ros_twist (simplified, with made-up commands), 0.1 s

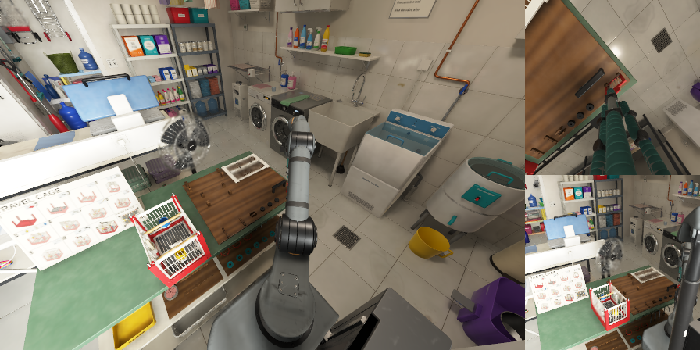R 490 -473 145, 0 0 -100, -1 -100 0, 30. Base. Camera 5 117 798, 59 -47 -66, -62 -78 0

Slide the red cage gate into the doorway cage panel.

twist: {linear: {x: 0.003, y: -0.003, z: -0.096}, angular: {x: 0.00, y: 0.00, z: 0.00}}
gripper: {position: 0.030}
cmd_vel: {linear: {x: 0.000, y: 0.000}, angular: {z: 0.00}}
